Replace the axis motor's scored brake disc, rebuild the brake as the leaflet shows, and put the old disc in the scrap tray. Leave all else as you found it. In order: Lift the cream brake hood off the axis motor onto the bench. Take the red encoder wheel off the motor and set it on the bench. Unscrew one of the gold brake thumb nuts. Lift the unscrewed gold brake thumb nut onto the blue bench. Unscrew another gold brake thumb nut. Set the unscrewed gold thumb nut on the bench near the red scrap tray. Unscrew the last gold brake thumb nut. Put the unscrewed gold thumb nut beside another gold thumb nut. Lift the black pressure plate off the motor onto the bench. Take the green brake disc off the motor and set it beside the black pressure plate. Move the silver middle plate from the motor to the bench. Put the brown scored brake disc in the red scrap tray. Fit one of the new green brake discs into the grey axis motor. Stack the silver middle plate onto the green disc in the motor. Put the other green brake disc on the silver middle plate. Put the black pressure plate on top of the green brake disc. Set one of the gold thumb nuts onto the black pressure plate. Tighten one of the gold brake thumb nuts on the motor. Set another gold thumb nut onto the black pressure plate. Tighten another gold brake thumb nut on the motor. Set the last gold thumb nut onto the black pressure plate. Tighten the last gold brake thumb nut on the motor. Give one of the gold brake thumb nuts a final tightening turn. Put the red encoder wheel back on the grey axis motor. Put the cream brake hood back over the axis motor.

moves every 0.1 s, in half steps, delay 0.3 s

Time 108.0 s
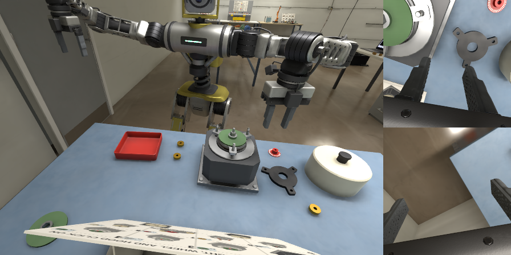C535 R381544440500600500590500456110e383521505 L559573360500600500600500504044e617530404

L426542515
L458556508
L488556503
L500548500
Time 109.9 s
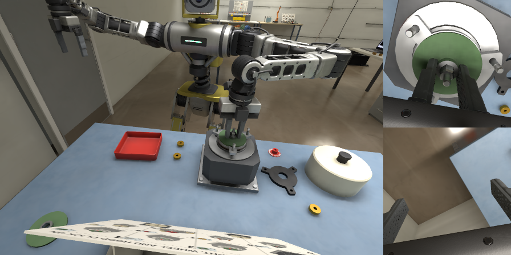C535 R381544440500600500590500456110e383520505 L535588366500600500600500504027e603533390

L500442500e496478498
L500444500e493474497
L500466500
L500488500
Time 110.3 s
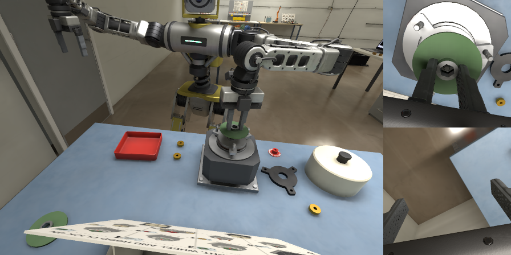C535 R381544440500600500590500456110e383520505 L535578366500600500600500504027e603530389

hold
hold
L522502471500502500500
L545502440500504500500
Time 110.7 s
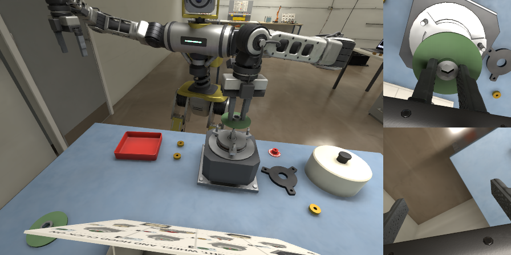C535 R381544440500600500590500456110e383521505 L535571366500600500600500504027e602527389

L561502422500504500500
L564504415497506499500
L565508413497508499500
L567514412499508498500
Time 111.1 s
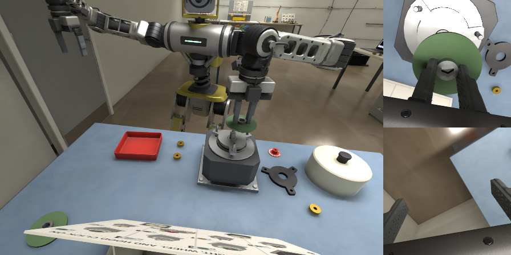C535 R381544440500600500590500456110e383521505 L539571360500600501600500502027e604527390

L564530415500506500500
L560548423498506501500e490510492
L552566433497508499500e485512488
L543580441497508499500e481520486
